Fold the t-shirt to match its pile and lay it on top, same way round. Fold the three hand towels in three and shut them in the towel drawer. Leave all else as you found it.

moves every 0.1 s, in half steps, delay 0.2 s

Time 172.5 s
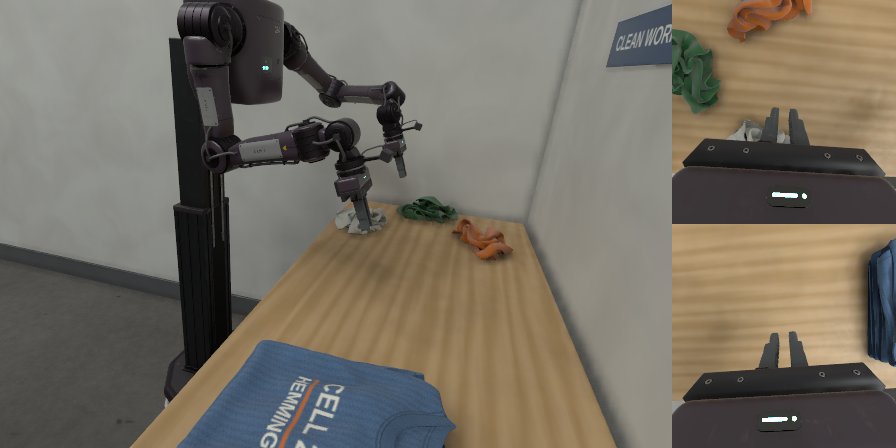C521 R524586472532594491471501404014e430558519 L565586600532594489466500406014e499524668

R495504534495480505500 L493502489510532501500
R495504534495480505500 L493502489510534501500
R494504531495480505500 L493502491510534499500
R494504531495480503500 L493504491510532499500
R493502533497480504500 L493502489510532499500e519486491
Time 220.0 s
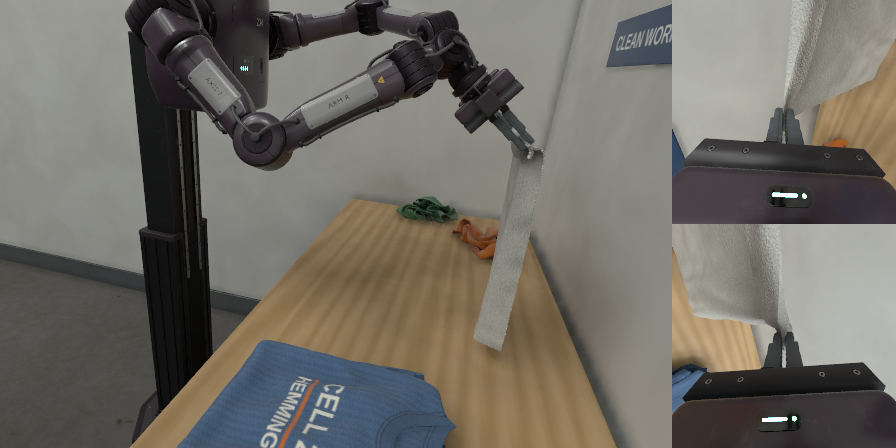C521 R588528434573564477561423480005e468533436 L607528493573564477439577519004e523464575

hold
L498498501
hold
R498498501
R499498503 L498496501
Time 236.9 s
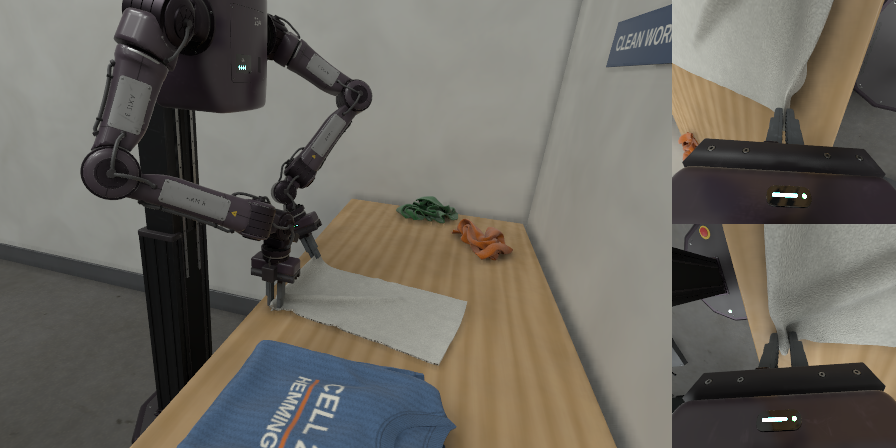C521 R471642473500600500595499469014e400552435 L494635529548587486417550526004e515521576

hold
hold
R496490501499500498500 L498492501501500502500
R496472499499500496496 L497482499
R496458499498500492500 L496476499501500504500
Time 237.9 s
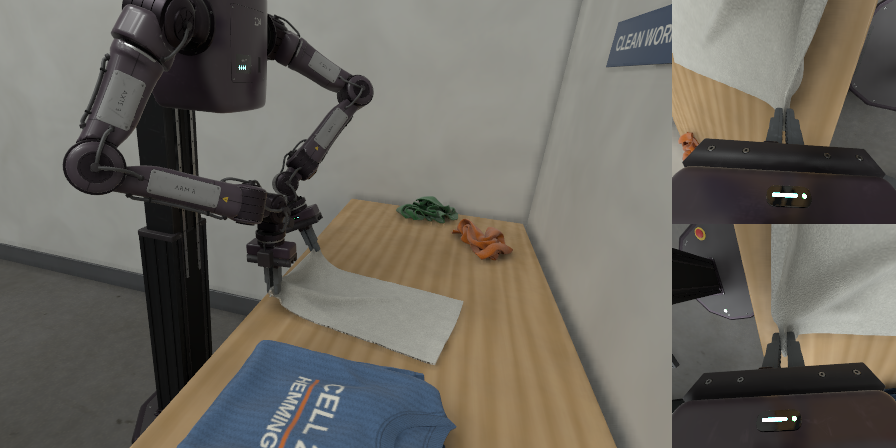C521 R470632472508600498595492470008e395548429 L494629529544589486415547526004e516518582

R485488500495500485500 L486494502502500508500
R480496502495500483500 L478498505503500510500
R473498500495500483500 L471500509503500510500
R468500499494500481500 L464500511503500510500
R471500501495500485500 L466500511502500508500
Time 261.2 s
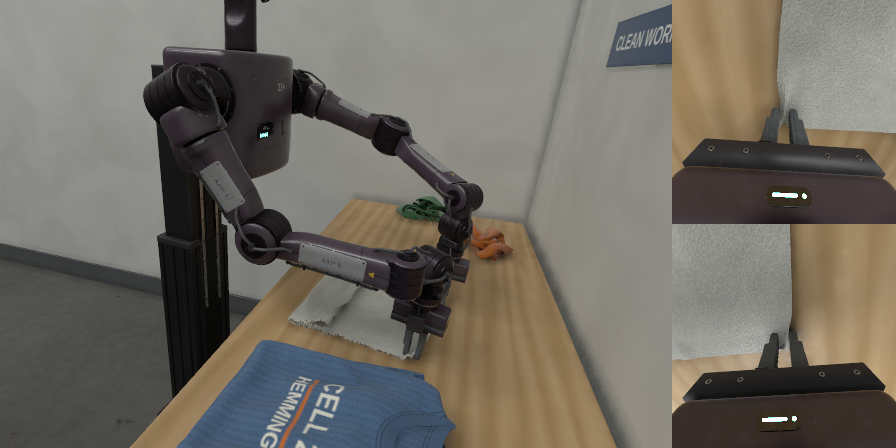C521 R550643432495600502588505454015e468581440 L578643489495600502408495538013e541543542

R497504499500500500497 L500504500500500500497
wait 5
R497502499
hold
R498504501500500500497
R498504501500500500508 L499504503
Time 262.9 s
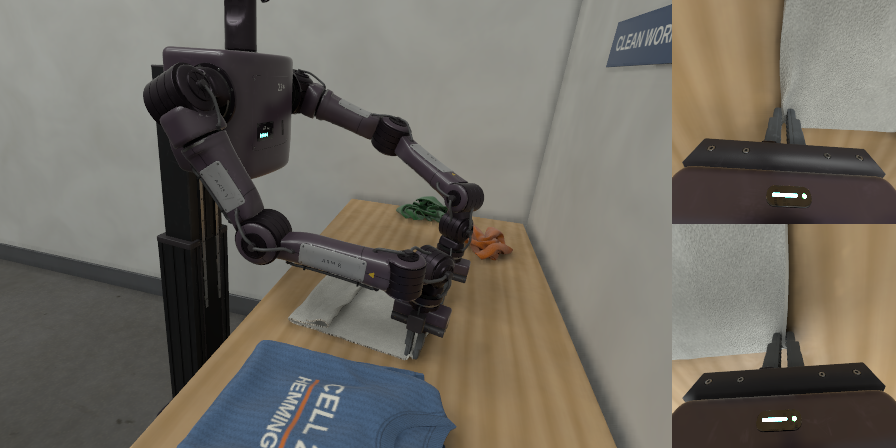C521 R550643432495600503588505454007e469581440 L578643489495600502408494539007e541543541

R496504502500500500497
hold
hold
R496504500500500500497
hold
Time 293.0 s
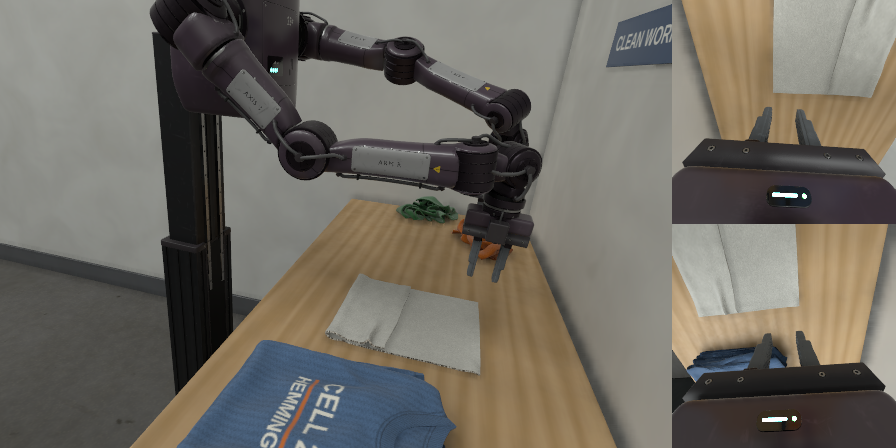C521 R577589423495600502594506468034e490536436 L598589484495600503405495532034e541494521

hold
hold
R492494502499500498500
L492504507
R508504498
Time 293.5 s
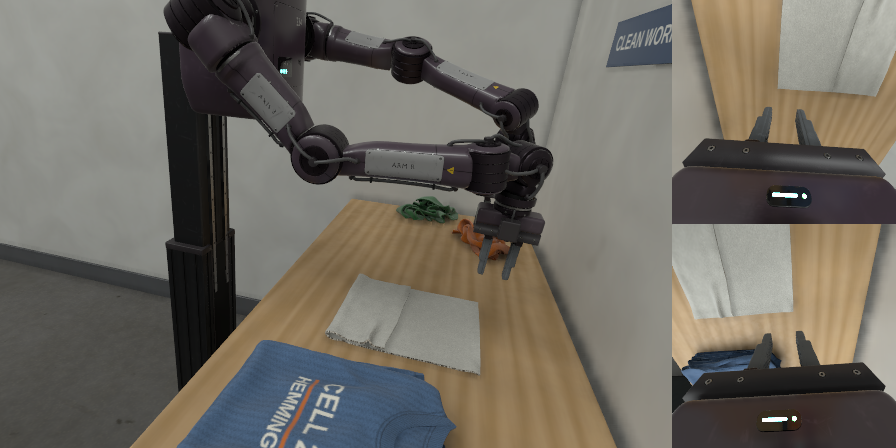C521 R580588425495600502595505469034e494537436 L601588485496600502405495530034e545493523

L501502502
hold
hold
hold
R496498501 L491498505
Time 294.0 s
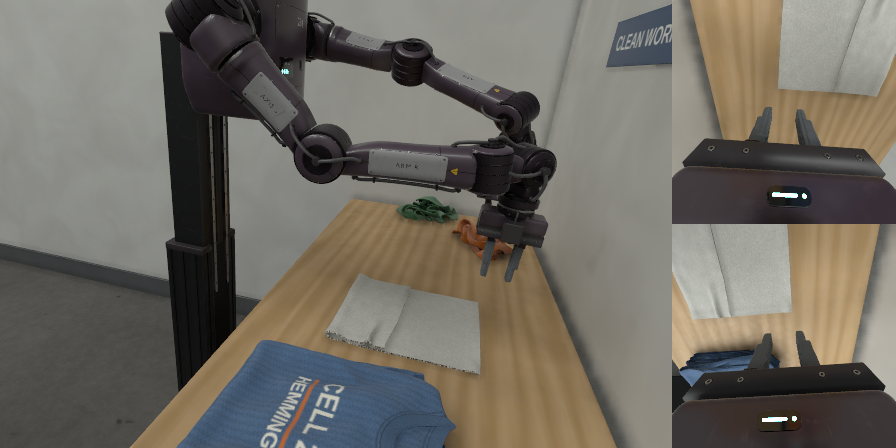C521 R582589424495600502595505469034e495536435 L602589485495600502405495530034e544494522

R498506501e511498494 L493506504e493518485
R499520498e509512495 L492518502e495528491
R497532499e507524496 L493530504e496538493
R496538501e507530496 L493538504e494546489
R496546501e507534496 L491548505e491554486
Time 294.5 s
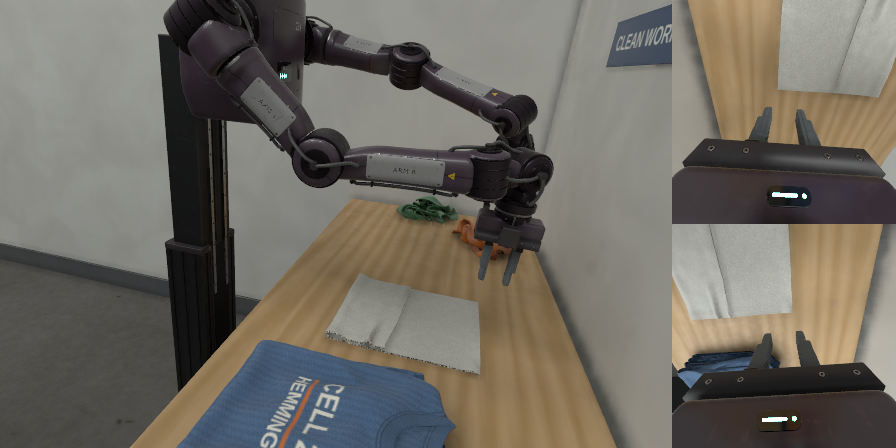C521 R581592424495600502595505469034e495539435 L602592485495600502405495530034e544496522

R496550501e506534494 L491548505e491556486
R496544501e507534496 L491542505e493552490
R496536501e507532496 L491538505e495548491
R497536503e507530496 L491538505e495546491
R499536503e507530496 L491536505e496544493
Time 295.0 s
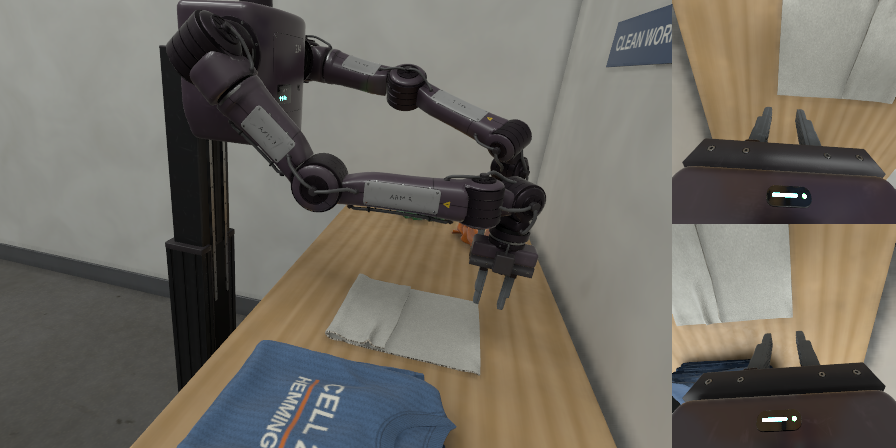C521 R581605424495600502595505469034e494550435 L601605485495600502405495530034e543509521

R496536501e507532496 L491536505e495546491
R496538501e507532496 L493536504e495548491
R496538501e507532496 L493538504e495548491
R498538501e507532496 L493536504e496546493
R498538501e507532496 L491538505e496546493
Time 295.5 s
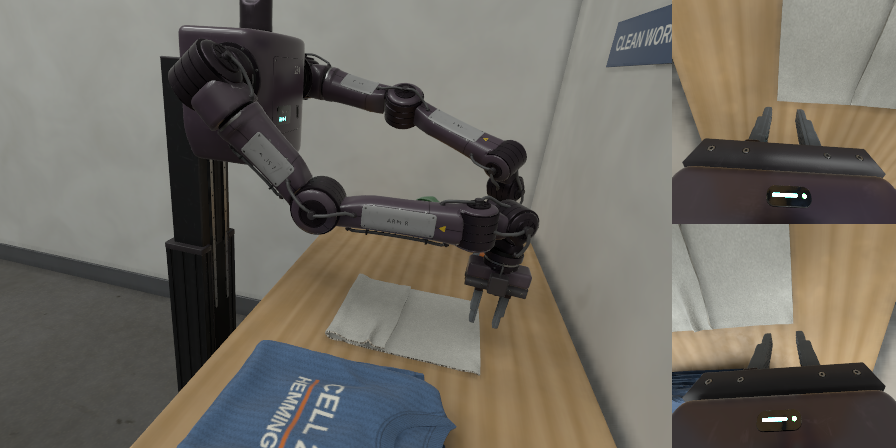C521 R581616424495600502595505469034e494561435 L602616485495600502405495530034e543520521

R496536501e507532496 L491536505e496546495
R496536501e507534496 L491536505e496546493
R498538501e507534496 L493538504e496546493
R496538501e508534498 L493536504e496546495
R496530501e506534498 L490528503e499540498
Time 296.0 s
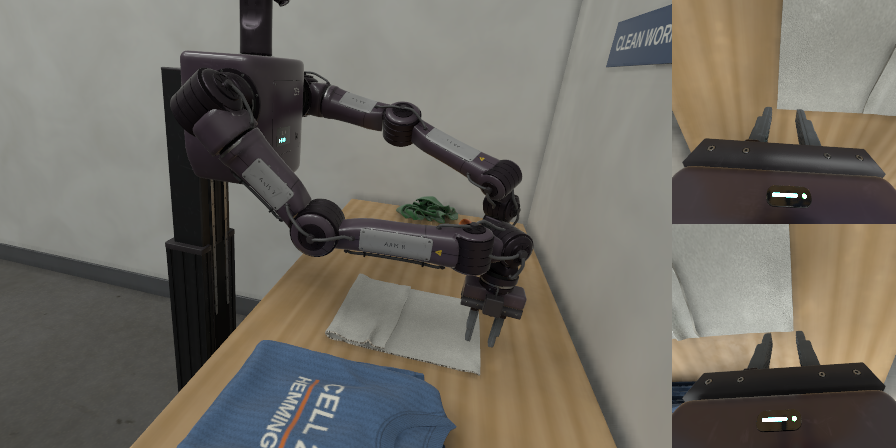C521 R581627424495600502595505469034e495572435 L601627485495600502405495530034e543531521

R497518503e506522498 L491518505e499528498
R497506503e508504498 Le496516495
L493498504
hold
hold
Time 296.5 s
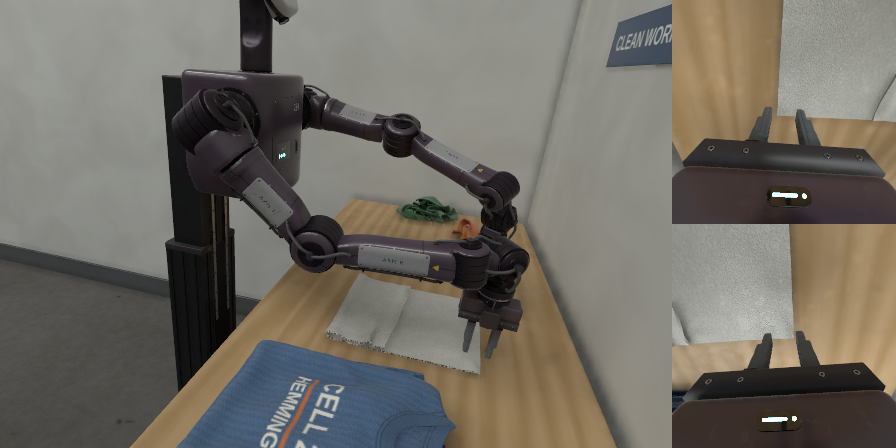C521 R581633424495600502595505469034e495581435 L602633485495600502405495530034e544539522

hold
R498510501 L492510507
R500522500 L490522509
R500526500500502500500 L488528508498498501500
R500526500 L490526507
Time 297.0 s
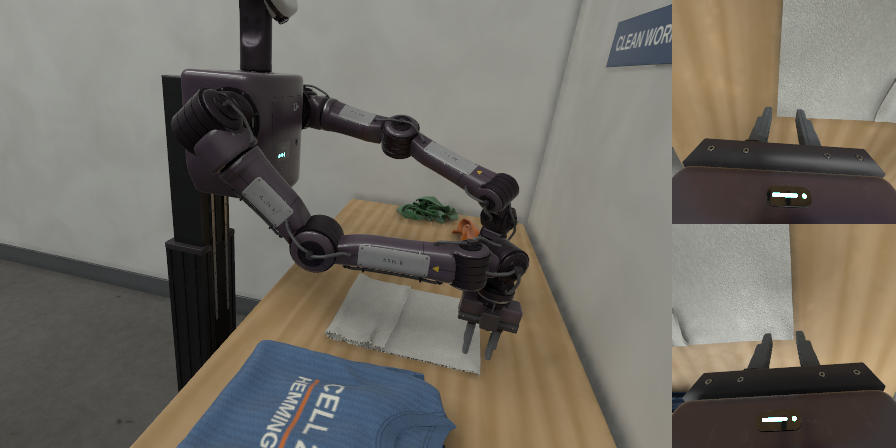C521 R581635424495600502595505469034e495581435 L601635485495600502405495530034e543540521

R502526499 L490524509
R500522500 L490522507
R498512501 L491512505499498498500
L491502505
hold
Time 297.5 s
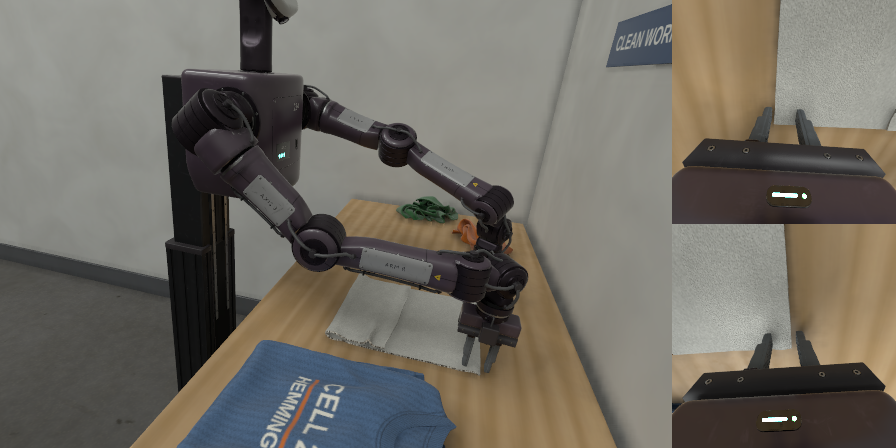C521 R582642424495600502595506468033e496580433 L601642486495600502405495529034e542545520

R496498501498500501500 L491498505
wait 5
R497498503
hold
hold
hold
hold
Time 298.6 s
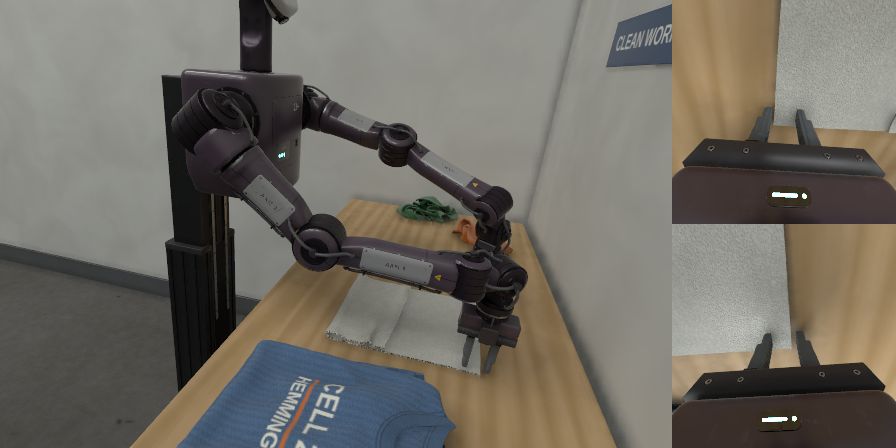C521 R582643424495600501595505468033e496579433 L601643487495600501404495528034e542545521

R496502501 L491500505
R496504501 L491502505
R496504501 L493504504
R496504501
R496504501
R496506501
L493502504
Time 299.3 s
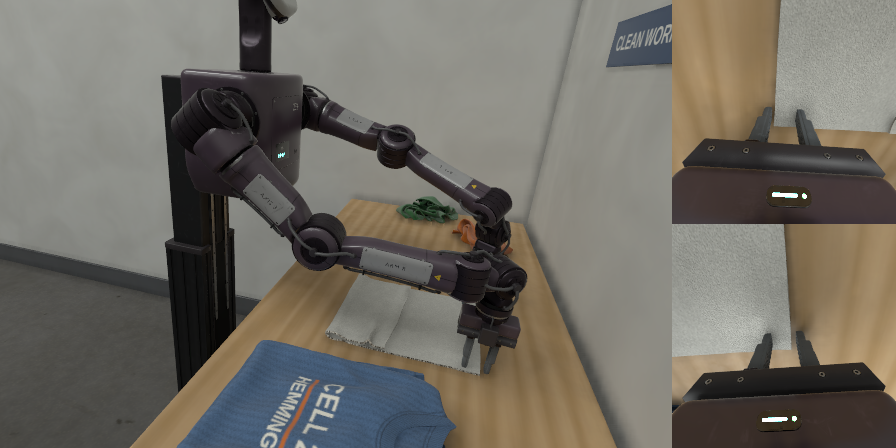C521 R582643424495600501595505468033e496579433 L601643487495600501404495528034e541546519

L493504504500500500500
hold
hold
R496506501500500500497 L493502504500500500497
hold
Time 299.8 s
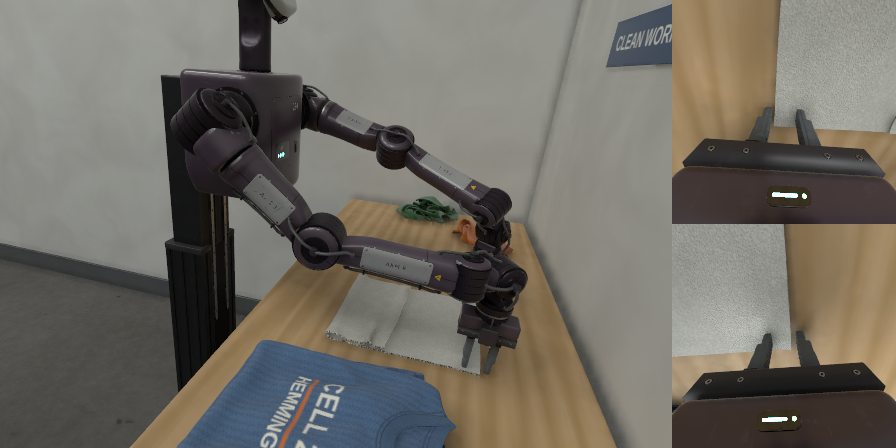C521 R582643424495600501595506468033e496579433 L601643487495600501404495528034e541546519

R496504501 L493504504
L493504504500500500496
R496504501499500498497 L493502504499500498497
hold
R498506501500500500497 L495504504500500500497
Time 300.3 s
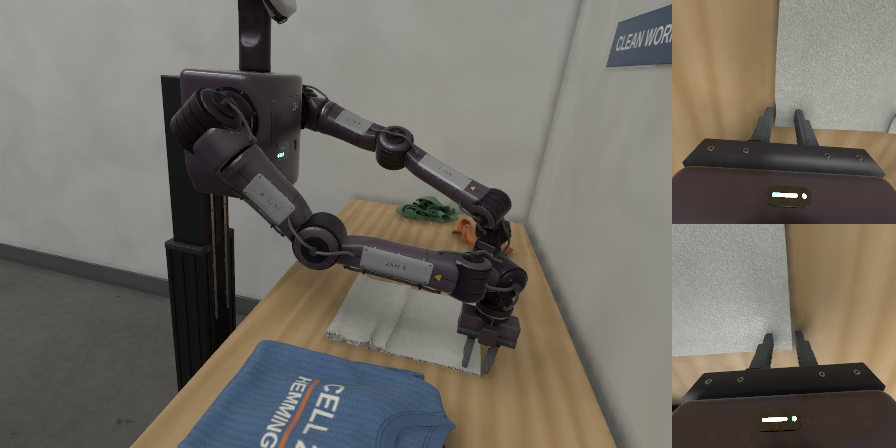C521 R582643424494600501595506468029e496579433 L600643487495600502404494528028e541547518

hold
R498504501499502498497 L496504501499500498497
hold
R498506501500500500497 L495504504500500500497
hold
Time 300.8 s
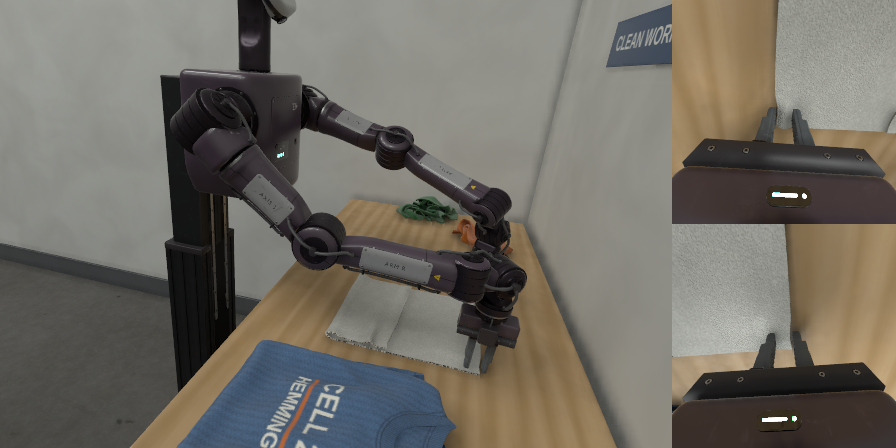C521 R582643424495600501595505468024e496579433 L600643487495600501404495528023e541547518

L497504503499500498497
R498504501
L497504505500500500497
hold
L497504503499500498497
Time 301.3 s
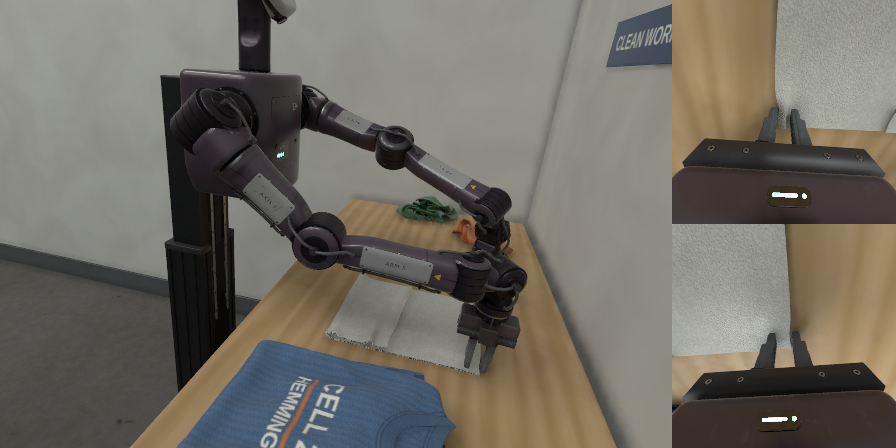C521 R582643424494600501595506468022e496579433 L600643487495600501404494528015e541547518

hold
L495504504499500498497
R496506501499500498497
R496506501499500498508 L495504504500500500497
hold
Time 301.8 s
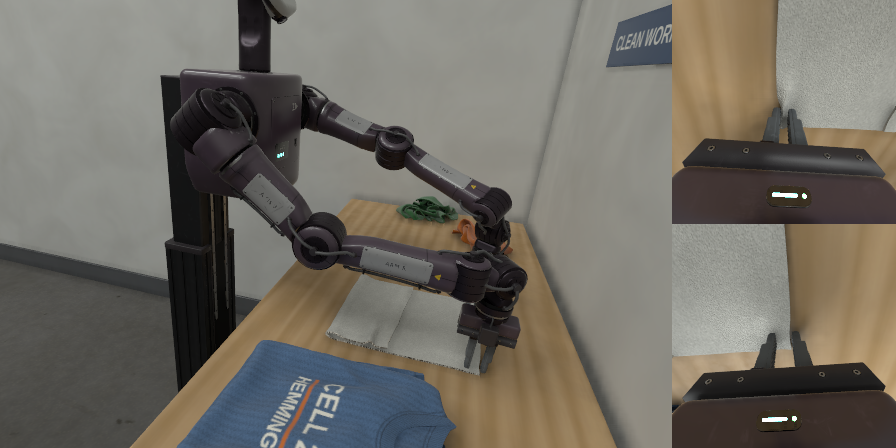C521 R582643424495600501595506468022e496579433 L600643487495600501404495529010e541547518

R498506501500500500508
hold
hold
R498506501500500500508
hold
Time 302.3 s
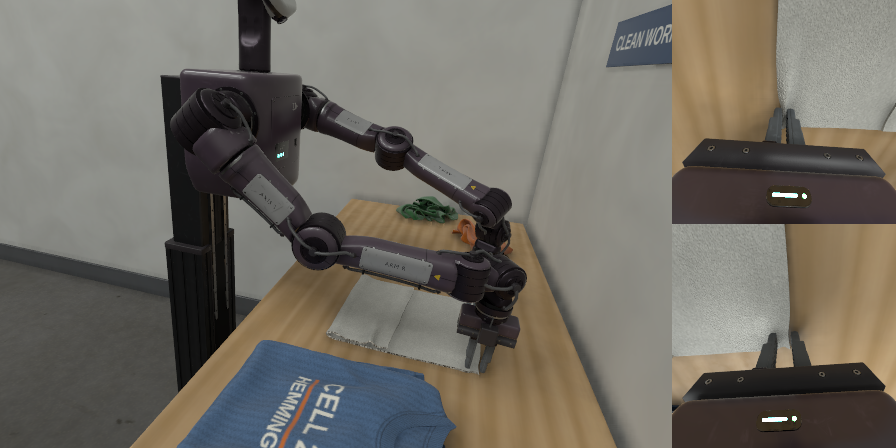C521 R582643424495600501595505468019e496579433 L600643487495600501404494529006e540547518

R498504501500500500508
hold
R498506501499500498508
hold
R496504501500500500508
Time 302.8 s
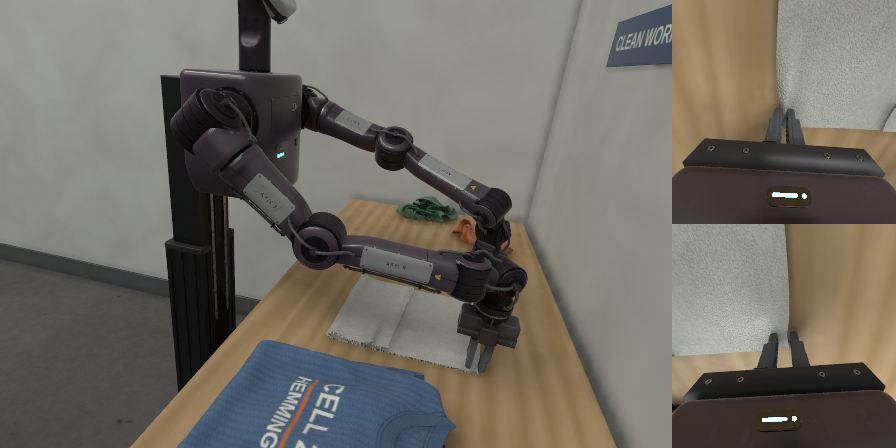C521 R582643424494600501595506468015e497579433 L600643487495600501404494529006e540547518

L495506504
R498506501500500500508
hold
R498506501499500498508 L495504504
hold
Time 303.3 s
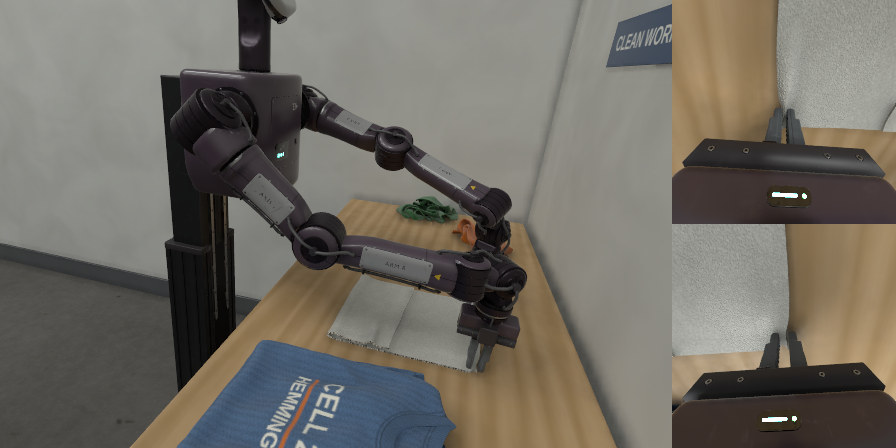C521 R582643424494600501595506468013e496579433 L600643487495600501404494529006e540547518

R498506501502500499508
hold
R498506501500500500508 L495506504
hold
R497504499499502498508 L495504504
hold
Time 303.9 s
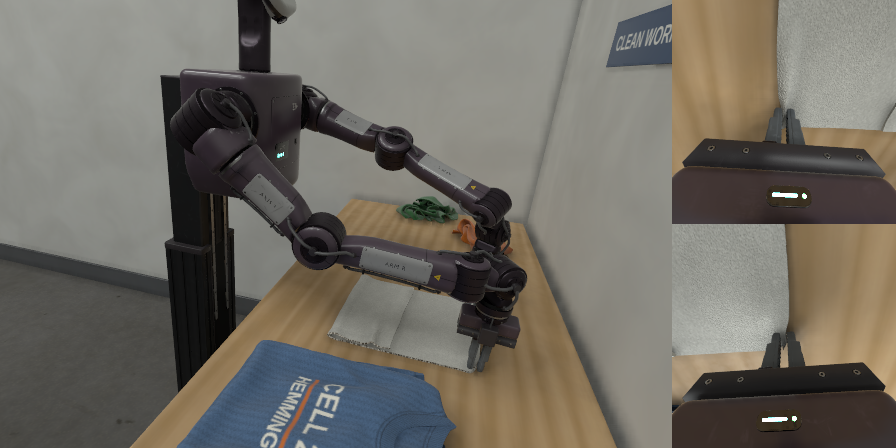C521 R582643424495600502595506469009e496579433 L600643487495600501404494529006e540547518

R498506501500500500508
hold
hold
L495506504
hold
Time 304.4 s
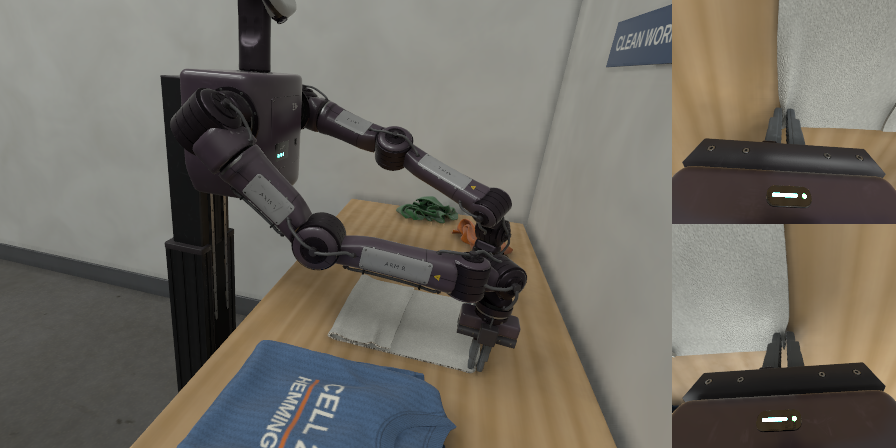C521 R582643424495600502595505468007e496579433 L600643487495600501404494529006e540547518

R498504501
L495504504
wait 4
R498506501
L495506504
hold
L495504504
R498504501
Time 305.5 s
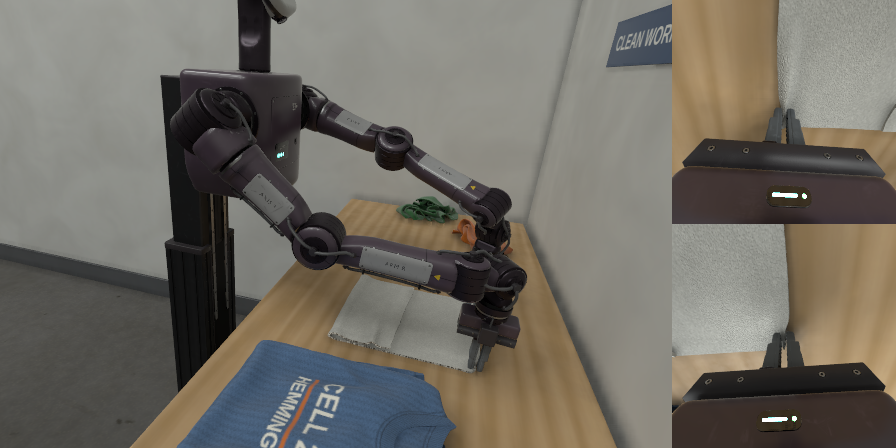C521 R582643424495600502595505468007e496579433 L600643487495600501404494529006e540547518

hold
hold
R496504501500500500492 L495504504499500498497
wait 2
R498504501500500500497
hold
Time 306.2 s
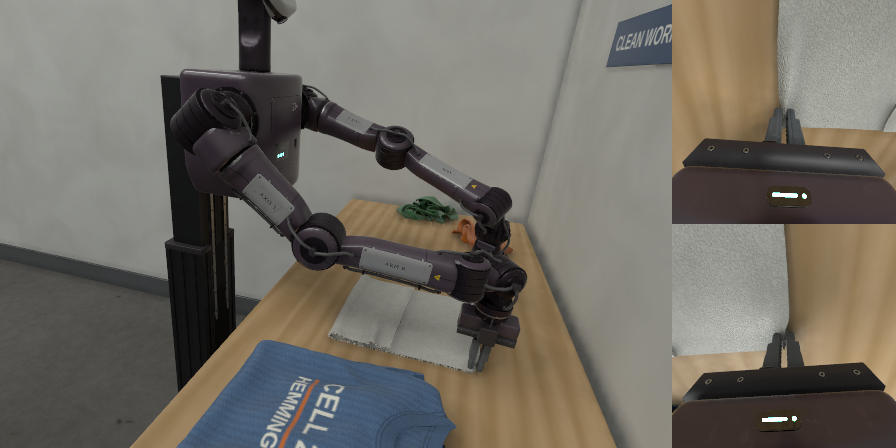C521 R582643424495600502595505468004e496579433 L600643487495600501404495529006e541547519

hold
hold
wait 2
R494496502498500494500 L490500507501500497500
R489486504497500490500 L488488508500500494500
R481474506494498489500 L484474509496500489500
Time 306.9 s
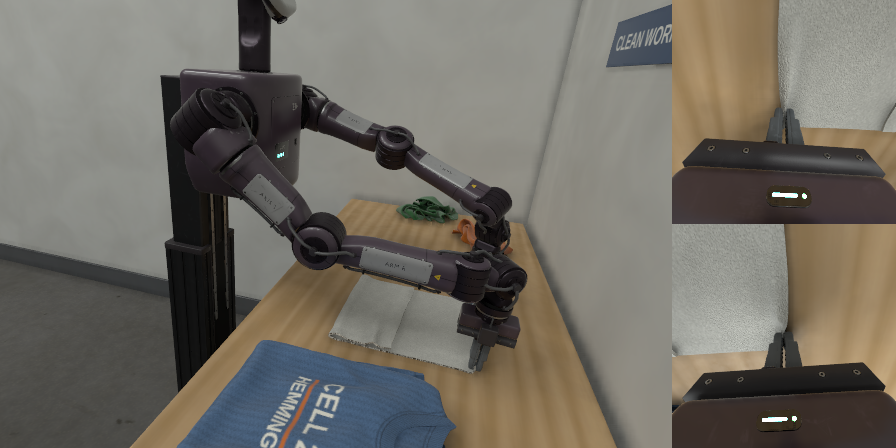C521 R582643424495600502595505468003e496579433 L600643487495600501404495529004e541547519

R475462508494498487500 L480458509493500485500
R472458511495500485500 L475452508493502483500
R471460509495498483500 L473456507495502483500
R473464507495498483500 L474462504495502485500
R473468507495500485500 L475466506495502485500
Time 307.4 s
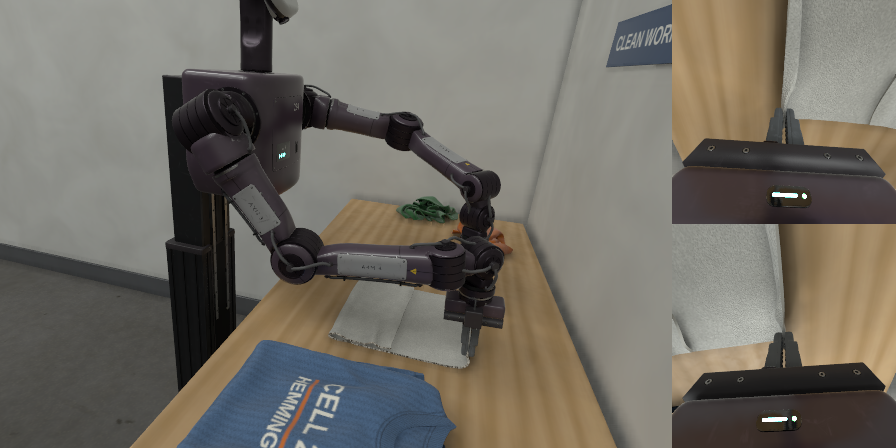C521 R577634426508600497595491469003e485589437 L596635489508600498405508529004e550539544

R471468509495500485500 L475466508495500483500e500480546
R468466510495498483500 L471464509495500483500
R465464509495500483500 L465464509495500483500
R465466509495500483500 L463464510495500483500
R466468511495500483500 L463466510495500483500
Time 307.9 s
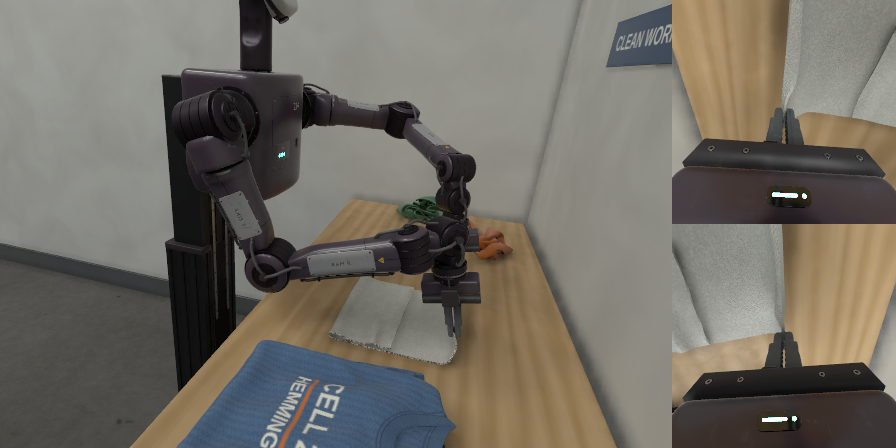C521 R569625428524597492592475471003e472597440 L589625491524597493408525529004e550533560

R464470512495500483500 L464468512495500483500
R461474510495500483500 L462474512495500483500
R461480510495500483500 L462480512495500483500
R462488512495500483500 L459488511495500483500
R462494512495500483500 L459494511495500483500e493500517
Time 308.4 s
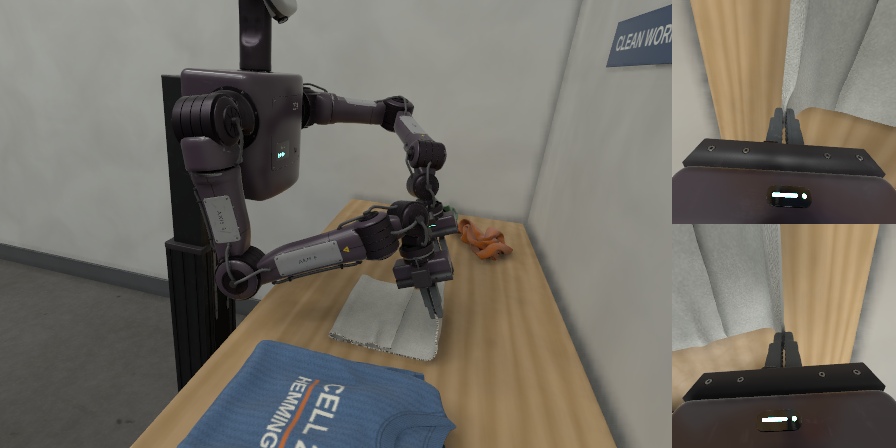C521 R559617431539591487587458472003e458601439 L579617494539591488413541527004e548531572

R459498511495500483500 L458498513496500482500e495500510
R457502511496500482500 L458502513496500482500
R456504514496498482500 L456504514495500483500
R457506516495498483500 L456506514495500485500
R461506515495498485500 L460508513496500487500
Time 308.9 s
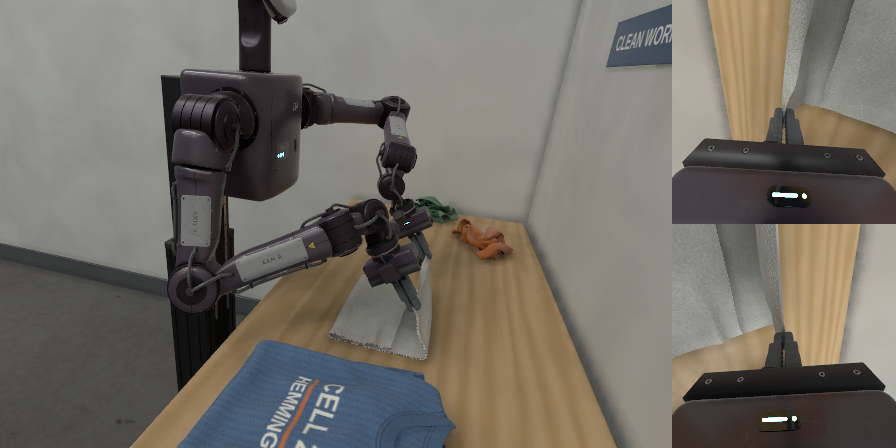C521 R548616435554582482578443475003e440601422 L568616497554583483421556525004e546531577

R468506512496498489500 L467506508496500487500
R473506513496500489500 L470506510496500487500
R476506512497500490500 L473504508497500490500
R478508505498498494500 L478504509498500492500
R480508509500498494500 L481504506498500492500e502504493
